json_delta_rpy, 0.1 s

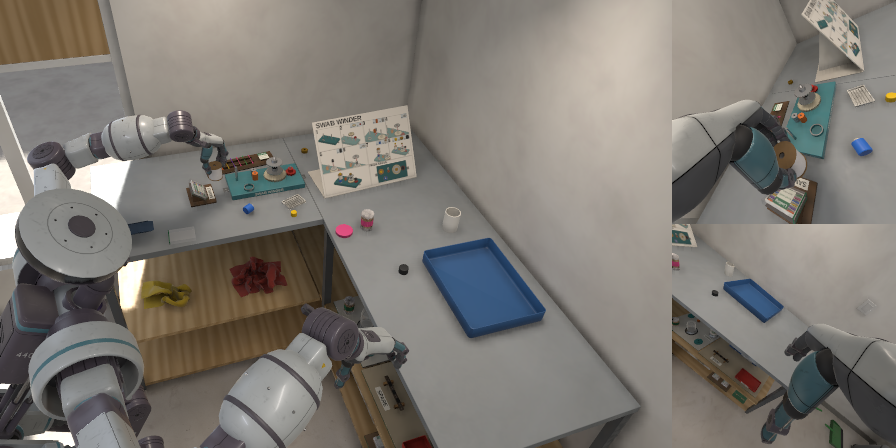R 661 -496 315, 0 0 -100, 100 0 0, 119, tips 21 -14 152, 30 130 154, 6 130 155. L 668 616 161, 0 -1 -100, -85 -53 1, 40, tips 21 -27 153, 33 -88 154, 9 -88 154. Base. Camera 212 -1084 1387, 38 65 -66, 88 -48 4

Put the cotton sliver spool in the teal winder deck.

{"left": {"position": {"x": 18.9, "y": 11.0, "z": 0.7}, "rotation": {"roll": 0.2, "pitch": -0.2, "yaw": -0.4}, "grip": 0.21}}
